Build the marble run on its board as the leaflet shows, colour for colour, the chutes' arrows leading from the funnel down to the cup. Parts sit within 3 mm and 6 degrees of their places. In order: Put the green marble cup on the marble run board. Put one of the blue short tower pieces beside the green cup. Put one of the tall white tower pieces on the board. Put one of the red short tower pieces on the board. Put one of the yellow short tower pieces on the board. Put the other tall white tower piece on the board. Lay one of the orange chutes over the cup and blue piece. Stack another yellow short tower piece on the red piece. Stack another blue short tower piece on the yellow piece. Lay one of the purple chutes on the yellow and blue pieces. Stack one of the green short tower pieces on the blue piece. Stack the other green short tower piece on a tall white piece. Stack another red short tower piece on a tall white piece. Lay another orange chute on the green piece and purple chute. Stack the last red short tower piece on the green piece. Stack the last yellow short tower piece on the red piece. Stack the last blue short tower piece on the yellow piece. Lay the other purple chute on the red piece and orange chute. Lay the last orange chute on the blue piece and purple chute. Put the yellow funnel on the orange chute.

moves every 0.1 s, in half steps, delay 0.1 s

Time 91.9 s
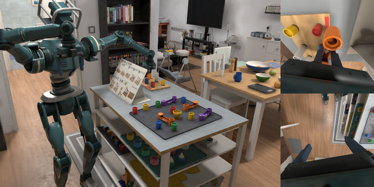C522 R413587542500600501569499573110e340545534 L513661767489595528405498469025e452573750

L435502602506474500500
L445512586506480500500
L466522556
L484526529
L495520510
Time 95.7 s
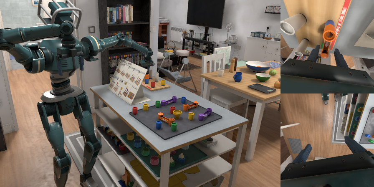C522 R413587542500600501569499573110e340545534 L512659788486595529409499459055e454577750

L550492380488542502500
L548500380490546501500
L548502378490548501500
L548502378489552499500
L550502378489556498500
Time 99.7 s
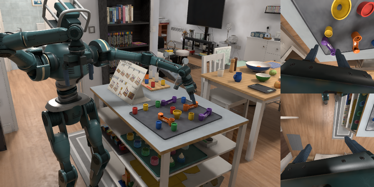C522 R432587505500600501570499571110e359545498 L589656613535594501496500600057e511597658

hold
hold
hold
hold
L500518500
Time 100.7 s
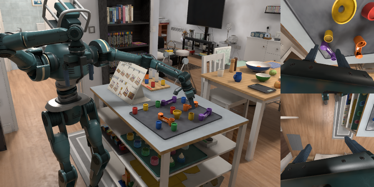C522 R433587504500600501570499571110e359545498 L588669612534594502496500600057e511602655

L500518500
L500508500
L500502500500502500500
hold
hold
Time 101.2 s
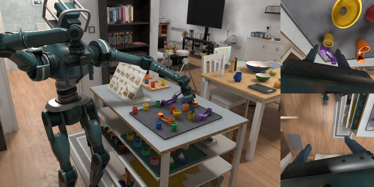C522 R433587504500600501570499571110e359545498 L589672612534594501496500600057e511604655

L500518500
L500538500
L500550500
L500550500
L500540500
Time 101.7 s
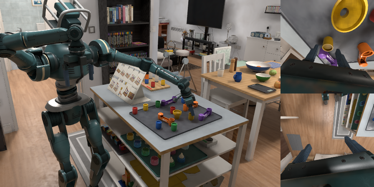C522 R433587504500600501570499571110e359545498 L589681612534594501496500600057e510608651

L500526500
hold
hold
L500500500
L500500500500500500468
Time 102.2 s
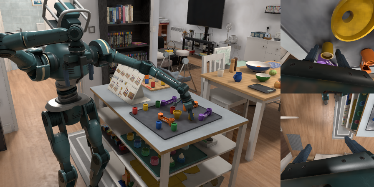C522 R433587504500600501570499571110e359545498 L589685612534594501496500600057e509610649

hold
hold
hold
hold
hold
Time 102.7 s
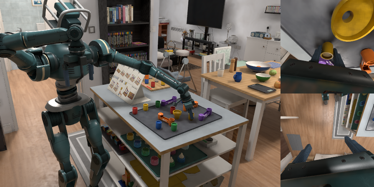C522 R433587504500600501570499571110e359545498 L589685612534594501496500600036e509610649

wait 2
L500476500
L499450503500498500500
L494428521499492503500e508460548
L485424543499486504500e501454567
L473442577497480505500e494458589
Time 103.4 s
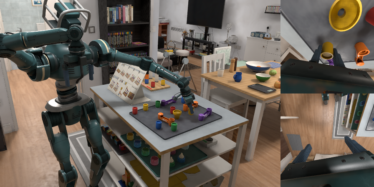C522 R433587504500600501570499571110e359545498 L588674615534594502492500600036e510605655

L464466605497476505500e480468604
L459486622497472505500
L457494622498468507500
L455498623498466507500
L454498621497464505500
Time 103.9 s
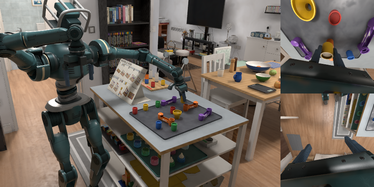C522 R433587504500600501570499571110e359545498 L576667648527596509464501593036e502594686

L456498620499462504500
L457496622499460504500
L456496620501460504500
L454494619501460504500
L454494619503460501500
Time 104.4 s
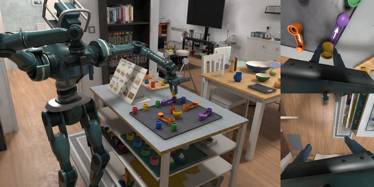C522 R433587504500600501570499571110e359545498 L563666681519597517433500574036e490584702

L452492622503460501500e456468540
L454490619503460501500e458472533
L452488620504460501500
L451486618506462500500
L451484618506464498500
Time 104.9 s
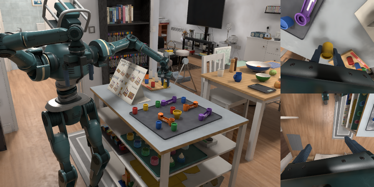C522 R433587504500600501570499571110e359545498 L550663714511596526410498543036e479575710

L450484616505466496500
L448482617506468498500
L450482614504472499500
L449484612504476499500
L455494604505480496500e475500513
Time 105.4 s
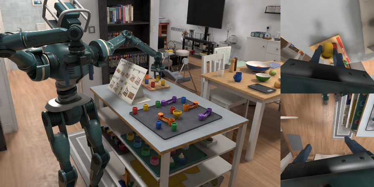C522 R433587504500600501570499571110e359545498 L536659745504595532401499516036e470569714

L459504592504484499500e482512510
L475518557502492499500
L488524527
L497520509
hold
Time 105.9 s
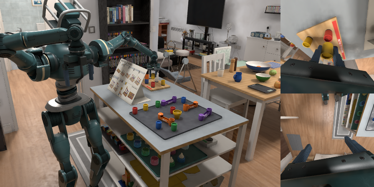C522 R433587504500600501570499571110e359545498 L530663759503594534400500509036e469572716

L500502500
hold
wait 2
L502512499
L503524497
L503530497
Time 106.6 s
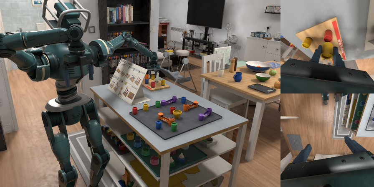C522 R433587504500600501570499571110e359545498 L530665759503594534400500509036e470574715

L502530499
L501524502
L500516500
L500510500
L499506498
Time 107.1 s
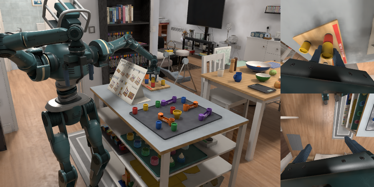C522 R433587505500600501570499571110e359545498 L530671759503594534400500509036e473576714

L499504498
hold
hold
L500500500500500500521
hold
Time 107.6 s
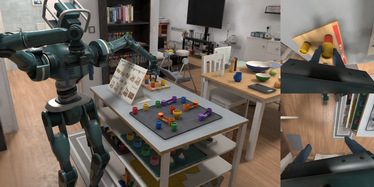C522 R433587504500600501570499571110e359545498 L530672759503594534400500509037e473577714

hold
hold
hold
hold
L500496500
L500478500
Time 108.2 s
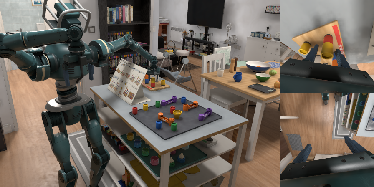C522 R433587504500600501570499571110e359545498 L530672759503594534400500509057e473577714

L501456497
L513438483502502499500
L527434461506504498500
L547456433508508497500
L563484411509510497500
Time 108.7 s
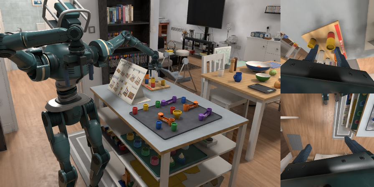C522 R433587505500600501570499571110e359545498 L534658753505593537401501511057e469570715

L572504400511512496500
L572512400513512496500
L571514402513512496500
L571514402513514496500
L570514400513514496500
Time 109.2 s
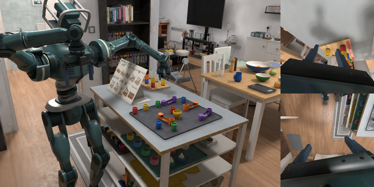C522 R433587504500600501570499571110e359545498 L555659724513587547403502524057e483575708

L570514400515512495500
L571514402516512497500
L571512402514512497500
L570512400514510497500
L569512403511510496500e554556416
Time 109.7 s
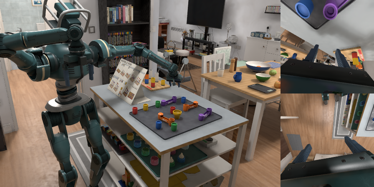C522 R433587505500600501570499571110e359545498 L575663697521580556406501534057e498593692

L560518414509508497500
L549522433508506497500
L529532461
L512532485
L502524499
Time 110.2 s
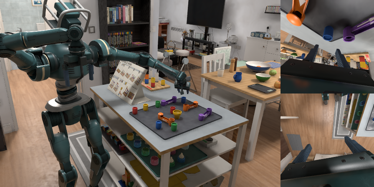C522 R433587504500600501570499571110e359545498 L585670682524577560407500538057e506603675

hold
L498502501
hold
hold
hold
L506520504
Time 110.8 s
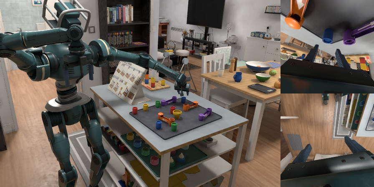C522 R433587504500600501570499571110e359545498 L585671682524577559407500538057e506603674

L509542508
L508552504
L504550501
L500540500
L500526500
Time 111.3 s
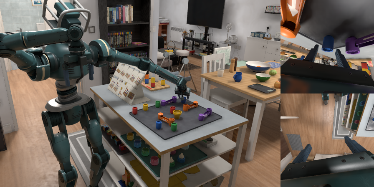C522 R433587504500600501570499571110e359545498 L587682683524577559407500538057e506611666

L500514500
hold
hold
L501500502500500500468
hold
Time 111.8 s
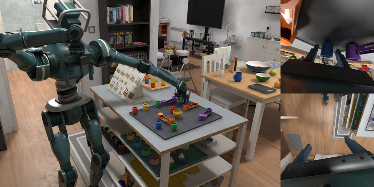C522 R433587504500600501570499571110e359545498 L587685683524577559407500538056e506612664

hold
hold
hold
hold
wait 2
L500476500
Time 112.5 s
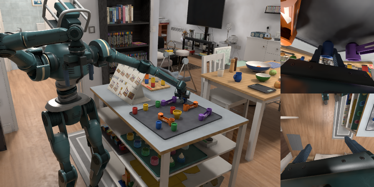C522 R433587504500600501570499571110e359545498 L587685683524577559407500538035e506612664

L498450501
L496424512
L490414527500502500500
L476430561
L460458594501502502500
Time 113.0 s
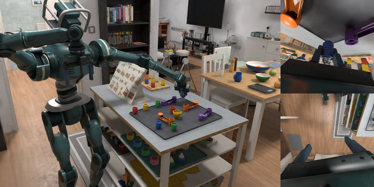C522 R433587504500600501570499571110e359545498 L585668687526577559408500539035e503600681

L455476612499504503500
L458484613498504501500
L459486615500504500500
L460486615500504500500
L461486616500504500500
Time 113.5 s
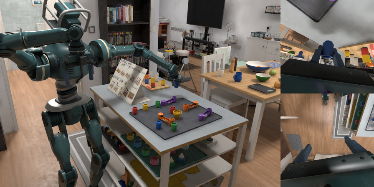C522 R433587504500600501570499571110e359545498 L573662718527576558409500543035e491585701

L463488616498504501500e465460533
L462486618501504502500e467470528
L463486616500504500500
L461486616500504500500
L462490614
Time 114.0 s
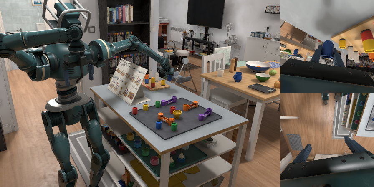C522 R433587504500600501570499571110e359545498 L563659750530577557411500546035e484576707

L466500604501502502500
L471510588
L481520557
L492524528
L499520509500500500500
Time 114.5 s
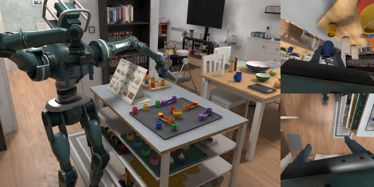C522 R433587505500600501570499571110e359545498 L555661772530577557412500548035e485581706

hold
L498502501
hold
hold
hold
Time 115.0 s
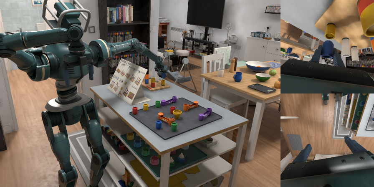C522 R433587504500600501570499571110e359545498 L555663773530577557412500548035e486582706

L498512501
L496522501
L498528501
L500528500
L502522499
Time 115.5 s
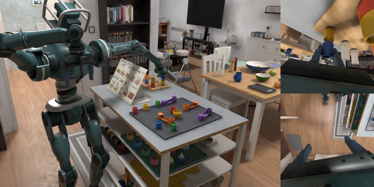C522 R433587504500600501570499571110e359545498 L555669773530577557412500548035e488585704

L500514500
L500510500
L500508500
hold
hold
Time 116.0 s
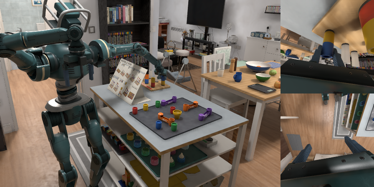C522 R433587504500600501570499571110e359545498 L555671773530577557412500547035e489588702

hold
hold
L500502500500500500521
hold
hold
hold
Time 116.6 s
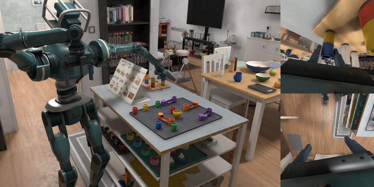C522 R433587504500600501570499571110e359545498 L555672773530577557412500547050e490588702

hold
hold
L500486500
L500462500
L498444482495502504500
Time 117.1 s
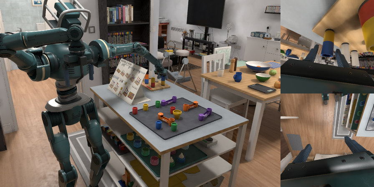C522 R433587504500600501570499571110e359545498 L555668773530577557412500547056e488585704

L498436450491506511500
L503448415487510517493
L505480384480512523500
L503508366476516529500
L503520360472518530500
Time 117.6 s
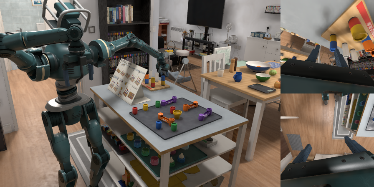C522 R433587504500600501570499571110e359545498 L555658749521588542418492557049e480574709

L501524358468520532500
L500524356467520532500
L500524355466522530500
L500522356467522528500
L500520356467520526500
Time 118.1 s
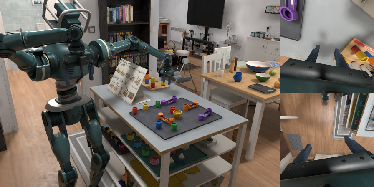C522 R433587504500600501570499571110e359545498 L556664711500599512434491574049e487580705

L501516358467518522500
L500514369474516517500
L500518380479512513500
L499526410486508509500
L499534454
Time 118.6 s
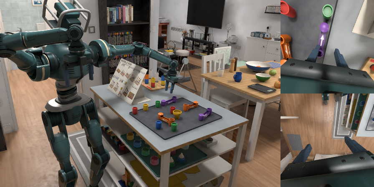C522 R433587504500600501570499571110e359545498 L556669678485599491445499584049e495589697

L499530485
L499518496
hold
hold
hold
hold
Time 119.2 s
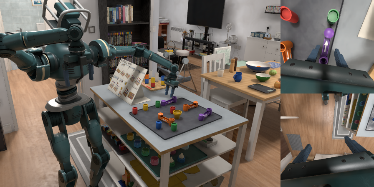C522 R433587504500600501570499571110e359545498 L556673675485598491445499584049e496590695

hold
L504522499500498500500
L505542496500496500500
L503554497
L500554500
L498544501
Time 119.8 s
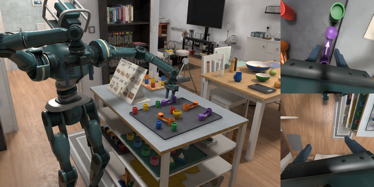C522 R433587504500600501570499571110e359545498 L556683675485598491444499583049e498596691

L500528500
L500514500
hold
hold
L500498500500500500464
hold
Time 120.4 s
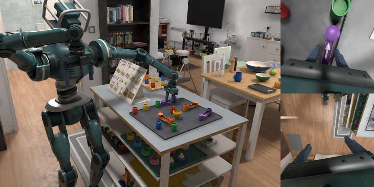C522 R433587504500600501570499571110e359545498 L556687675485598491444499583049e499598690

hold
hold
hold
hold
hold
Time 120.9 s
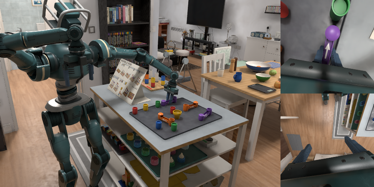C522 R433587504500600501570499571110e359545498 L556687675485598491444499583025e499598690

hold
L500478500
L501452502
L501426510499512498500
L500414525499526498500
L495428561499538496500
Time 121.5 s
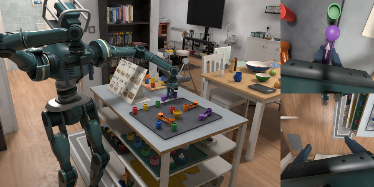C522 R433587504500600501570499571110e359545498 L557673678486599492452500588025e496590695

L490452594499548496500
L481466612501558496500
L472472617501564497500
L463472616501568497500
L458472613502570499500e460464532
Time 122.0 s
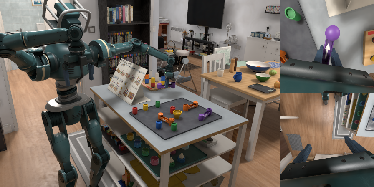C522 R433587504500600501570499571110e359545498 L550663707488599500505501600025e487580704

L457472611503572501500
L457474610503572501500
L455472612503570503500
L455472610503566503500
L455472610504560505500
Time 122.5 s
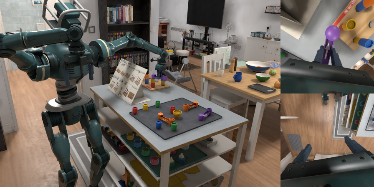C522 R433587504500600501570499571110e359545498 L538655737490599510565499576025e477572711

L455474610504554505500
L458486601502542506500
L465498584501530504500
L478512554501516502500
L490522527
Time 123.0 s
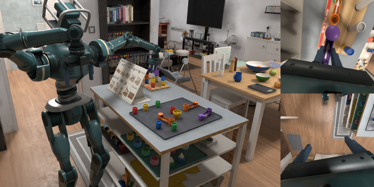C522 R433587505500600501570499571110e359545498 L528653761491599515587500550025e473574714

L497518509
L499508504
hold
hold
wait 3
L492502513
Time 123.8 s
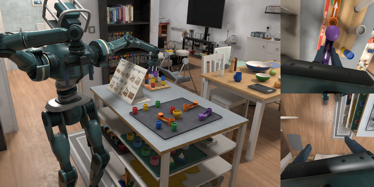C522 R433587504500600501570499571110e359545498 L527656763491599515587500550025e474576713

L484504529501502497500
L482506535
L482508534
L488514521
L493516511
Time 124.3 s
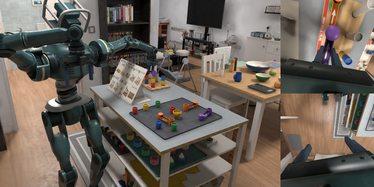C522 R433587505500600501570499571110e359545498 L523658770493599515587499549025e474580714

L499518504
L501520502
L500518500
L500514500
L500510500
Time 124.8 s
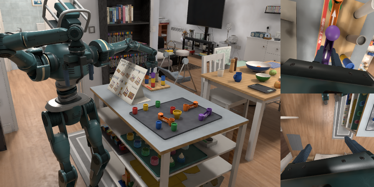C522 R433587504500600501570499571110e359545498 L523663771493599515587499549025e476584713

L500506500
L500502500
L500502500
hold
hold
L501502502
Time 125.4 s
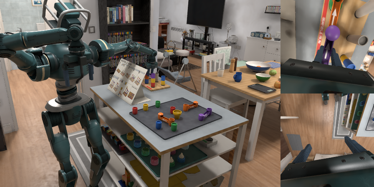C522 R433587504500600501570499571110e359545498 L523664771493599515587499549025e476585713

L501502502500498500524
hold
hold
hold
hold
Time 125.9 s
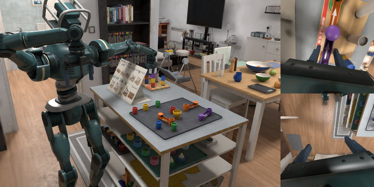C522 R433587504500600501570499571110e359545498 L523664771493599515587499550049e476585713

hold
L500496500
L500476500
L499454498
L506434481498500501500
L519428456496502499508
